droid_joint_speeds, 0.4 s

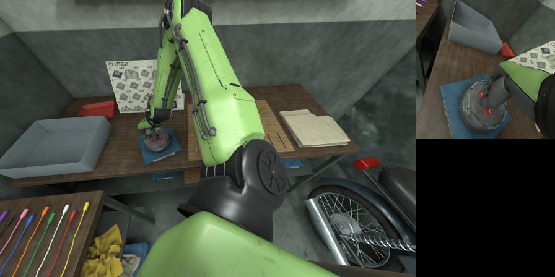R joints -53 135 111 -21 136, 504 -340 91, -1 1 -100, 100 -1 -1, 12, tips 15 27 124, 15 66 126, 7 43 74, -10 40 66. Torso joints 727. Base. Head -66 52. Camera 81 -69 625, 25 -56 -79, -91 -41 0

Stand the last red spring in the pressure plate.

[0.28, -0.27, 0.09, 0.11, -0.36, 0.87, 0.000, 0.000, 0.000, 0.000, 0.000, 0.000, 0.000, 0.000, 0.000, 0.000, 0.000, 0.000, -0.007, 0.000, 0.000, 0.000, 0.00, 0.00]
